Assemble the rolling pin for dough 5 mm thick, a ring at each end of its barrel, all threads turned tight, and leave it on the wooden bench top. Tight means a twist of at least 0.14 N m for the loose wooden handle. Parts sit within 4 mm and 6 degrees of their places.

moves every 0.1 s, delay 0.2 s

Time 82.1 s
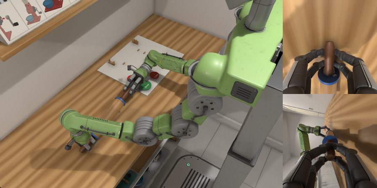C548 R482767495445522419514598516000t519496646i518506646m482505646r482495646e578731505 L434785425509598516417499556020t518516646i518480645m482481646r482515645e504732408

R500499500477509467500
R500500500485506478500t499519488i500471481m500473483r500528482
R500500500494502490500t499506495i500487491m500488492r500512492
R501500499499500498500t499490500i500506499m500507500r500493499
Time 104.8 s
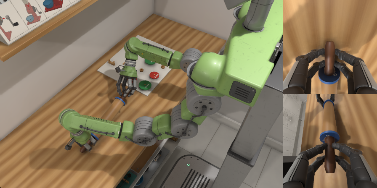C548 R479768491484574435427536559010t518487647i518513645m482511646r482490646e561720503 L434785425511598515417501556020t519517647i518482646m482483646r482516646e504732408

R503499501i502487495m502486494r502513493
Ri502487495m502486494r502514493
Ri502487495m502486494r502514493
Ri502487495m502486494r502514493
Rt500512495i502487495m502486494r502514493
Ri502487495m502486494r502514493 Lt500476489i500532486m500531485
Ri502487495m502486494r502514493 Lt500488495i500516494m500516494r500484493
Ri502487495m502486494r502514493 Lt500501500i500501500m500501500r500500501
Ri502487495m502486494r502514493 Li500499500m500499500r500501500
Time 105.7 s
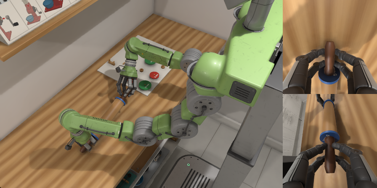C548 R479768491484574435427536559010t518487647i518513645m482511646r482490646e561720503 L434785425511598515417501556020t518518647i518482646m482483646r482516646e504732408

Ri502487495m502486494r502514493 Lt500501499i500498500m500498500r500501499
Ri502486495m502486494r502514493 Lt500501500i500498500m500498500r500501499
Ri502485494m502486493r502514492 Lt500503500i500498500m500498500r500502500
Ri502485494m502486493r502514493 Lt500508500i500491500m500491500r500510500
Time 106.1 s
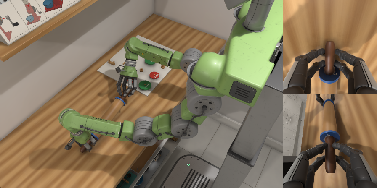C548 R479768491484574435428536559010t519488646i518514645m482511647r482490646e561720503 L434784425510598515417500556025t518520647i518479646m482480647r482519647e504732408

Ri502485494m502486493r502514493 Lt500510500i500490500m500490500r500511500
Ri502485494m502486493r502513493 Li500492500m500492500
Ri502485494m502486493r502513493 Li500497500
Ri502485494m502486493r502513493 Lt500501500
